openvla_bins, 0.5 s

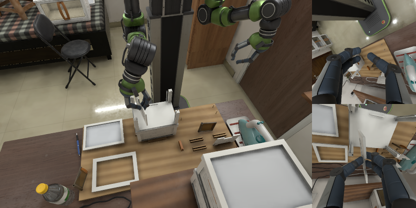R -61 9 679, 21 63 75, 89 -44 12, 0, tips 0 -8 144, 12 6 146, -12 6 146. L 384 -214 801, -48 42 77, 76 64 13, 15, tips 0 16 146, 12 -15 146, -12 -15 146. Base. Camera 842, -1 -60 -80

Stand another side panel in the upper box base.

103 104 129 127 148 153 0 128 128 128 128 128 128 128 128 128 128 128 128 128 128 128 30 128 128 128 128 128 128 128 128 128 128 128 128
